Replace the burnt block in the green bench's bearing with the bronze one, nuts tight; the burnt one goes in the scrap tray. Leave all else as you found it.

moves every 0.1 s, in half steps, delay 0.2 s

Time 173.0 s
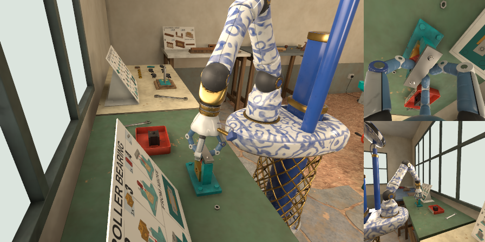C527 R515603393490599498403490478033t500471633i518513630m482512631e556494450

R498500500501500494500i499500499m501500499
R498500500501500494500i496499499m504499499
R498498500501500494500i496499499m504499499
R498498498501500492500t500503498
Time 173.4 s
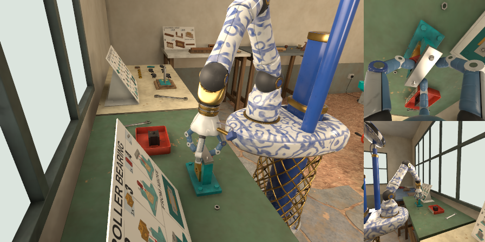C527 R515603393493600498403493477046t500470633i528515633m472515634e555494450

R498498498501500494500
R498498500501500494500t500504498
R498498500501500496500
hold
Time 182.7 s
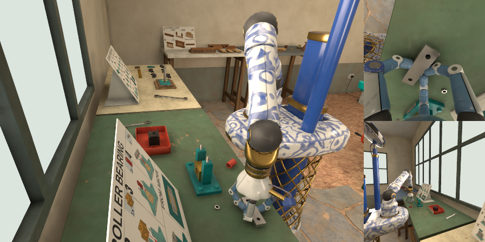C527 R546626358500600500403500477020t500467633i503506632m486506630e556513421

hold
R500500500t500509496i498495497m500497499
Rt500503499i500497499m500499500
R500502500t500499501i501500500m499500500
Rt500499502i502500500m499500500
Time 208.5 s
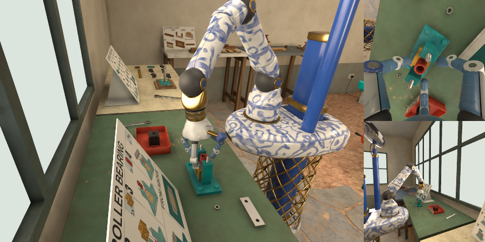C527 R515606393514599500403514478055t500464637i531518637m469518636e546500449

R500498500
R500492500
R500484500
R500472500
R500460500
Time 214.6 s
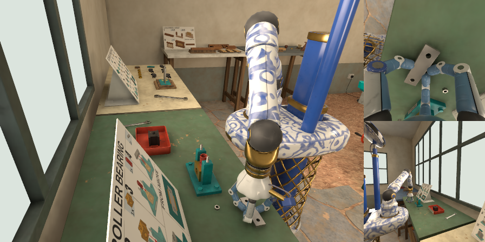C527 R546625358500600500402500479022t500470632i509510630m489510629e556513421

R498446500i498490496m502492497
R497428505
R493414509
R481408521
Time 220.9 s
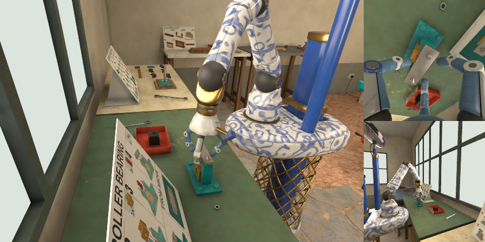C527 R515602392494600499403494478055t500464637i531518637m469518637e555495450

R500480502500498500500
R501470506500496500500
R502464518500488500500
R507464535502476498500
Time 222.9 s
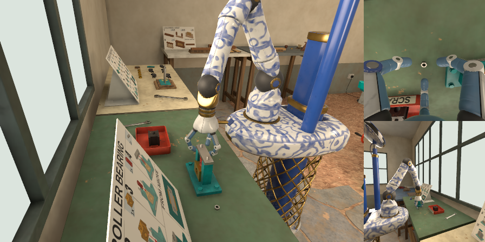C527 R523620426500600500459500409056t500464637i531518637m469518637e553492463

R500500500t500502499i498499497m502498497
R500502500t500508496i493496496m507495496
R498506500t500511496i490494496m510494496
R498508502t500509497i491495498m509495498
R498508502t500505499
R500508502t500503500i496498500m504498500
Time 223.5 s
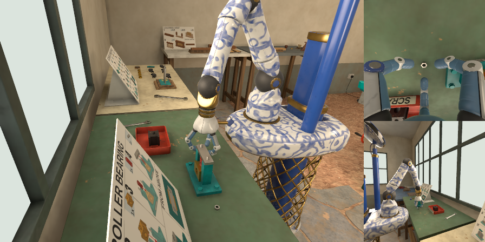C527 R522621427500600500458500409035t500474633i522513633m478513633e552493463

R500510500t500503500
R498512500t500504499i498499499m502499499
R498512500t500506497i495497496m505497496
R500512502t500499500i499499500m501499500
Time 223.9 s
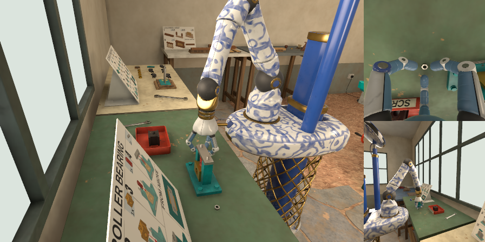C527 R522623427500600500459500409027t500478633i518511633m482511633e550494462

R500510502t500501499i495497498m505497498
R500508500t500499502i502501502m498501502
hold
hold
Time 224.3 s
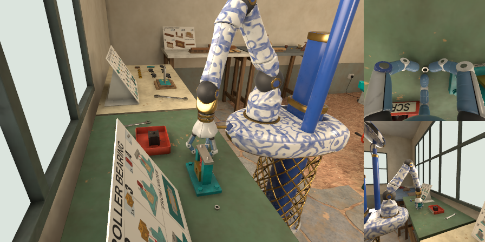C527 R522626427500600500458500409020t500480631i515508631m485508631e549495461

hold
R500500500t500506500i496498500m504498500
hold
R500500500500498500500t500505500i496498500m504498500
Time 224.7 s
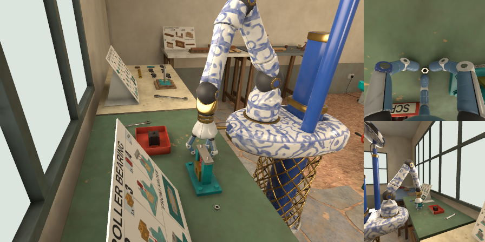C527 R522626427500600500459500409022t500481633i517510633m483510632e549495461

Rt500504500i496497500m504498500
Rt500504500i496497500m504498500
Rt500504500i496497500m504497500
R500500500500498500500t500500499i499500499m501499499
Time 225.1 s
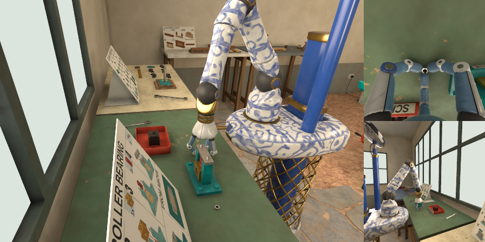C527 R522626427500600500459500409010t500488633i512507633m488507633e548495461

Rt500502498i496498497m503498497
R500500500t500504496i494497495m506497495
R500496500i493496495m507496495
R500490500t500504497
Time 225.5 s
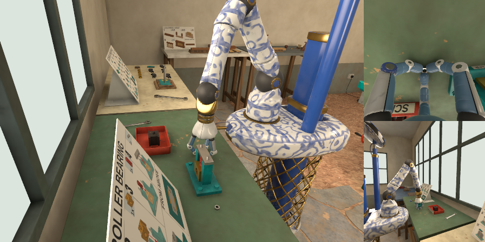C527 R522626427500600500460500408008t500489632i511506632m489506632e548495461

R500484500
R500474500
R500460500
R500440500500496500500
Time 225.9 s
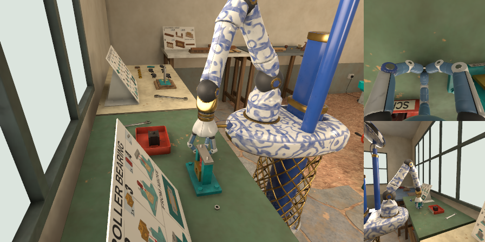C527 R522623427500600500460500408008t500489632i510506632m489506632e551493463

R500424498500492500500
R499422492500476500500
R496426484500456500500
R493438479500432498500
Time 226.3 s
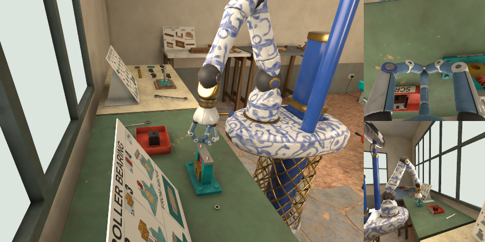C527 R522608426499600500468500405008t500489632i510506632m489506632e562488468

R492448473500414498500
R492456469500404500500
R493464465498400500500
R493474465498400500500
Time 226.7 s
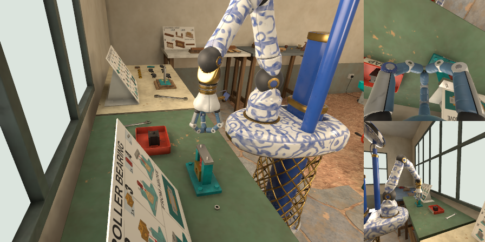C527 R520595420500600500536500407008t500489632i510506632m489506632e565486470

R491482463500400500500e465512507
R491490463500400500500
R491496461498400500500
R493498461496400501500
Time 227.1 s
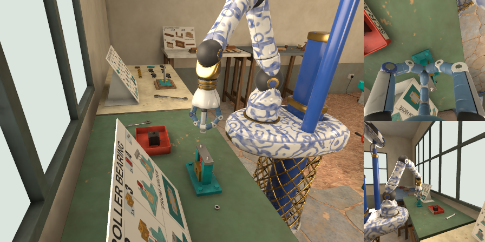C527 R519591413501600501586500448008t500489632i510506632m489506632e558489470

R493498463498402502500
R493500467498412502500
R494506471498424500500
R495510480498448500500
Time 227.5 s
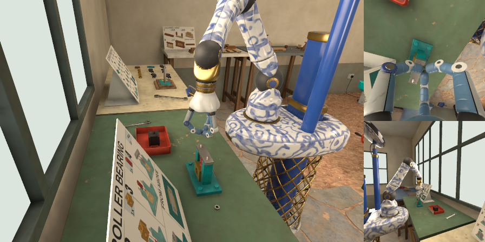C527 R517591404500600500597500525008t500489632i510506632m489506632e548494470

R498514488498468500500
R499512494498484502500
R500508498
R500504500
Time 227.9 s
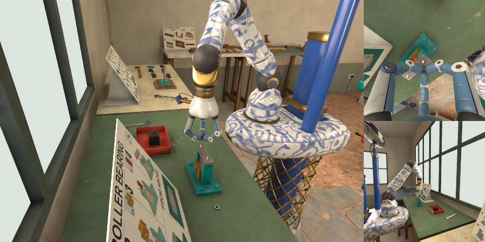C527 R516594401500600500589500545008t500489632i510506632m489506632e543497470

R500502502500502500500
hold
hold
hold
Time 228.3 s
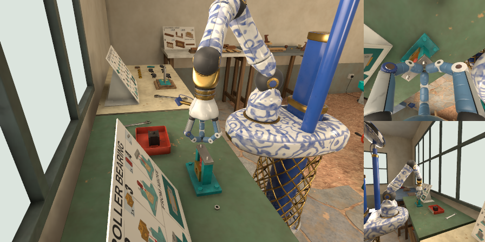C527 R516594401500600500589500545008t500489632i510506632m489506632e543497470

R500502500
R500506500
R500508502
R500510502
R500510502
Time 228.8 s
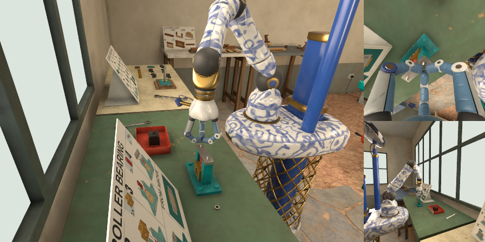C527 R516596402500600500589500545008t500489632i510506632m489506632e543498469

R500510500
R500508500
R500506502
R500508502
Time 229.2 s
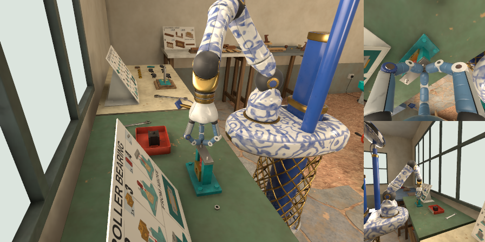C527 R516597402500600500589500545008t500489631i510506632m489506632e542498469

R500508500
hold
hold
R500506500502546498500
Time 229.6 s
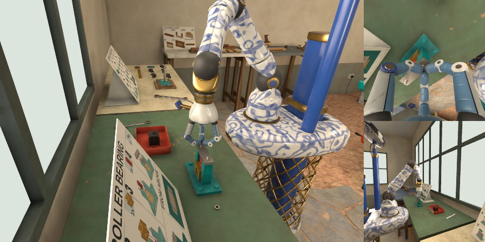C527 R516598402500600500589500545008t500488631i511506632m490506631e542498469

R500506500502594498500
R500506500502612500500
R500504500502614500500
R498504500502614498500
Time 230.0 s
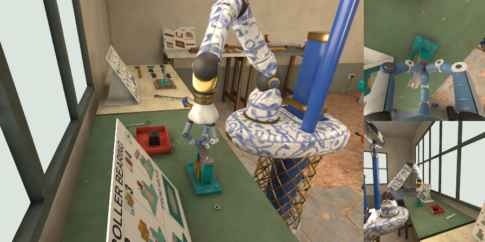C527 R516598402500600500600500491008t500488631i511506632m490507631e546496466

R498504500502616498500
R498504500502616500500
R500502502502616500500t500503499i494495495m505495496
R500500502502614498500
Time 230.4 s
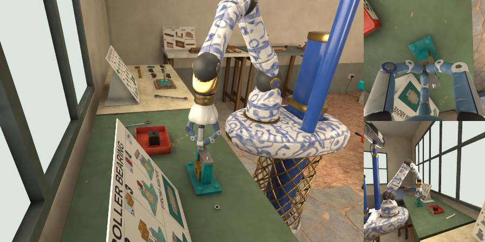C527 R516599401500600500558500419008t500489631i511506632m490507632e551493461

R500502502502614498500
R500502502502612500500
R500502502502612500500
R498502502502614500500
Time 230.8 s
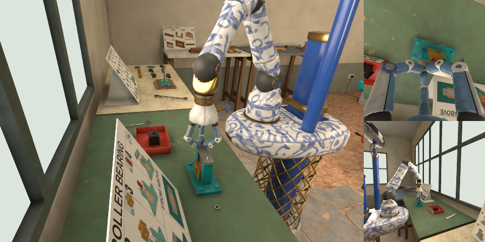C527 R517599401500600500467500406008t500488632i511506632m489506631e556492457

R498502502500614500500
R500502502500614500500
R500502502502612498500
R500502502502614498500
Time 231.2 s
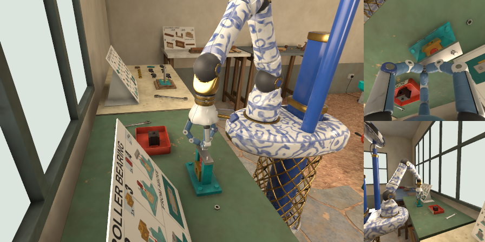C527 R516598401500600500407500463008t500488632i511505632m489505631e559491454

R500502502502614500500
R500502502500612500500e509498493
R500504502500612500500t500504498m505497497
R500504502502614500500
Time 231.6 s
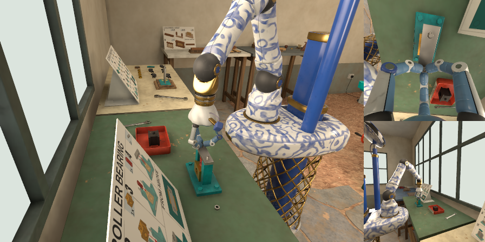C527 R516598401500600500407500536008t500488632i511505632m489505631e562491451

R502504502502614500500
R502504502500614500500
R502504502500612500500
R502504500502614498500
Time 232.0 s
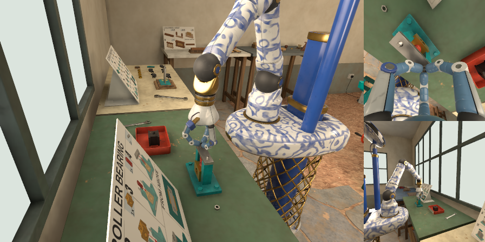C527 R517598401500600500476500597008t500488632i511505631m489505631e565491448

R500504500502606498500
R500504500500566500500
R502504500500524500500
hold
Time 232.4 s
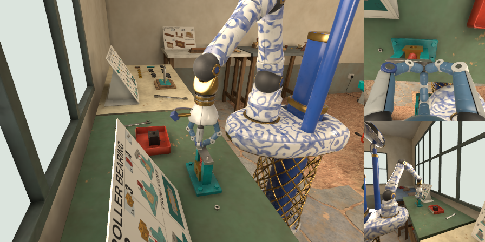C527 R517598401500600500535500594008t500488632i511505631m489505631e567491446

R500504500
Rt500504498i495497497m504498498
R500504500500496500500t500501499i498499499m501499499
Rt500499500i501500500m499500500
R500504500500494500500t500498500i501501500m499501500
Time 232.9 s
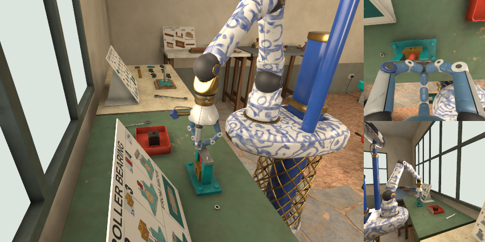C527 R517599401500600500536500593008t500488632i511505631m489505631e567491446

R502504500500486500500t500498500i502501500m498501500
R502502500500448500500t500497500i503502500m497502500
R500500500500408500500t500495500i505503501m496502500
R498500500500388500500i505503501m497503501
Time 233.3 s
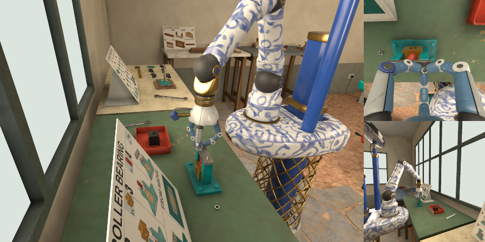C527 R517599401500600500519500598013t500485632i513506631m487506631e566491446

R500500500498384500500i503502501m498502501
R500498500498384500500i500501501
R498498502498384500500m499501501
R498500500498386500500
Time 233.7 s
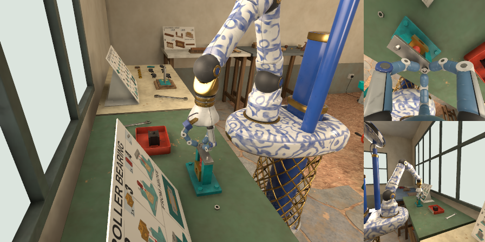C527 R517599401500600500439500579021t500481632i517509632m484509632e564491449

R500500500498386500500
R500500500500386500500
R500500500500384500500
R500500500498386500500
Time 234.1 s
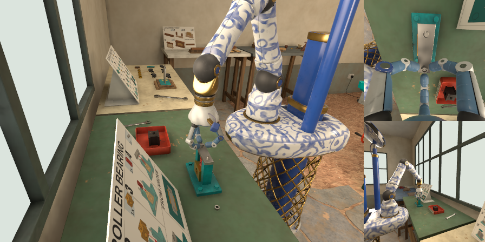C527 R516599401500600500400500493022t500481632i516509633m484509633e561491452

R500498502498386500500
R500498502498384500500
R500500500498384500500
R500500500500386502500
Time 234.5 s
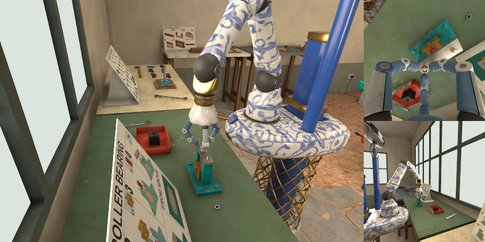C527 R516599401500600500432500426022t500481632i516509633m484509633e558492455

R500500500500386502500e476506519
R500500500498386500500
R498500502498384500500
R500498500498384500500
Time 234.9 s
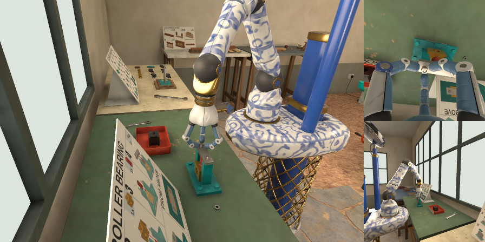C527 R516599401500600500512500401022t500481632i516509633m484509633e553493459

R500498500500386500500
R500500502500386500500
R500500500498388500500
R500500500498386500500
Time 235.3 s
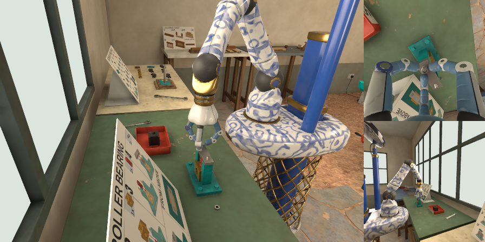C527 R516599402500600501584500445022t500481632i516509633m484509633e548495463

R500500500498394502500
R500500500498434500500
R500500500500478500500
R500500500500496500500
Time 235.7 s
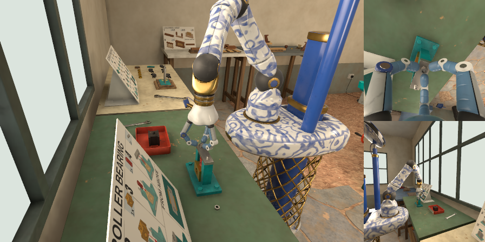C527 R516599402500600500599500513022t500481632i516509633m484509633e543497467

hold
hold
R500500502500502500500t500503500i497499500m502498500
R500502500500504500500t500505500i495498500m504497500
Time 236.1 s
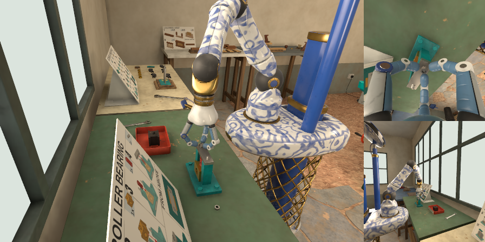C527 R516599401500600500599500515022t500481632i516509633m484509633e543497467

R500502500500504500500i495497500m505497500
R500502500500504500500t500504500i496497500m505498500
R500500500500504500500t500504501i496497500m500500499
R500500500500512500500t500501500i495497499
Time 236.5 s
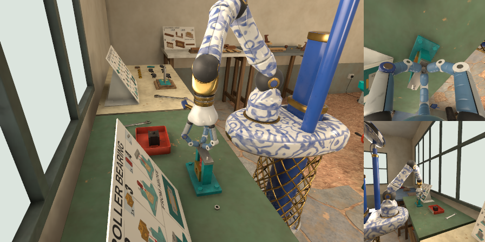C527 R516599401500600500599500512011t500486632i511506633m488507633e543497467

R500500502500550500500t500500499i498499498m503498498
R500500500502592500500t500502497i496498496m507496497
R500500498502610500500t500504497i495498496m508495496
R500500500502614500500i494498496
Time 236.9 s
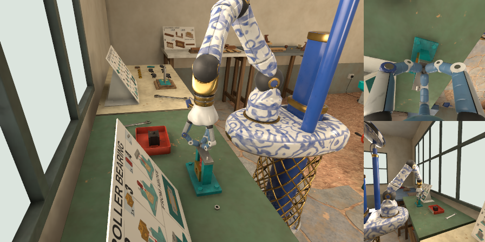C527 R516599402500600500597500476010t500486632i510505633m488508633e546496464

R500500500500616500500i493497495m507494495
R498500500500616498500t500504498
R498500500502616498500
R498500502502614500500
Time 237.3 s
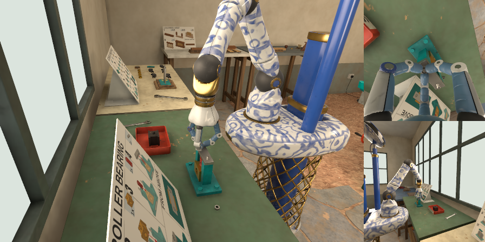C527 R516599401500600500544500410009t500487632i510505632m489507632e552493460

R498498502502614500500
R498500502502614500500i492497495
R498500502502614498500
R500500502500616500500
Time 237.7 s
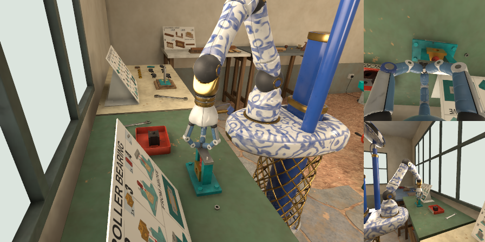C527 R516599401500600500461500408008t500488632i510506632m489507632e556492456

R500500502500616500500
R500500502502614500500
R500500502502616498500
R501500504500614500500
